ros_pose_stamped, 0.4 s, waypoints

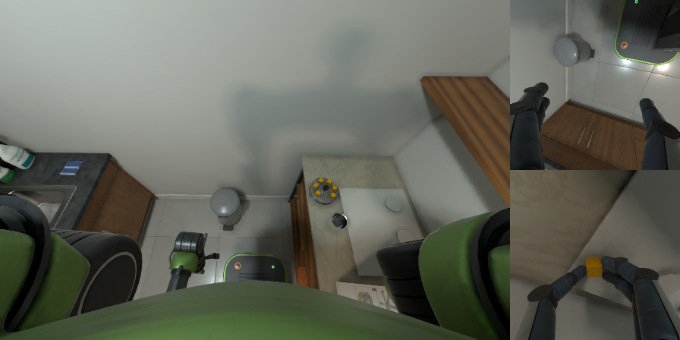R 130 -787 857, 16 -13 -98, 77 64 4, 19, tips 0 -20 146, 12 17 147, -12 17 147. L 172 230 953, 28 9 -96, -96 -6 -28, 126, tips 0 75 145, 12 -74 147, -12 -74 147. Base. Camera 97 -1 1821, 50 1 -87, 3 -100 0
right_pose: {position: {x: 0.1299, y: -0.7874, z: 0.8574}, orientation: {x: 0.424, y: 0.900, z: -0.027, w: 0.102}}
right_gripper: {position: 0.0194}
right_thumb: {thumb_x: 0.0000, thumb_y: -0.0196, thumb_z: 0.1456}
right_index: {index_x: 0.0115, index_y: 0.0170, index_z: 0.1470}
right_middle: {middle_x: -0.0115, middle_y: 0.0167, middle_z: 0.1469}
left_pose: {position: {x: 0.1721, y: 0.2301, z: 0.9531}, orientation: {x: -0.726, y: 0.672, z: -0.071, w: 0.129}}
left_gripper: {position: 0.1261}
left_thumb: {thumb_x: 0.0000, thumb_y: 0.0752, thumb_z: 0.1454}
left_index: {index_x: 0.0115, index_y: -0.0740, index_z: 0.1466}
left_middle: {middle_x: -0.0115, middle_y: -0.0740, middle_z: 0.1466}
base: {forward: 0.0000, left: 0.0000, turn_left: 0.000}

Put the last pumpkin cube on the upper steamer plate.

right_pose: {position: {x: 0.1590, y: -0.7519, z: 0.8985}, orientation: {x: 0.355, y: 0.929, z: -0.019, w: 0.103}}
right_gripper: {position: 0.0027}
right_thumb: {thumb_x: 0.0000, thumb_y: -0.0086, thumb_z: 0.1416}
right_index: {index_x: 0.0115, index_y: 0.0098, index_z: 0.1442}
right_middle: {middle_x: -0.0115, middle_y: 0.0084, middle_z: 0.1438}
left_pose: {position: {x: 0.1721, y: 0.2302, z: 0.9531}, orientation: {x: -0.726, y: 0.672, z: -0.071, w: 0.128}}
left_index: {index_x: 0.0115, index_y: -0.0741, index_z: 0.1465}
left_middle: {middle_x: -0.0115, middle_y: -0.0741, middle_z: 0.1465}
base: {forward: 0.0001, left: 0.0000, turn_left: 0.000}
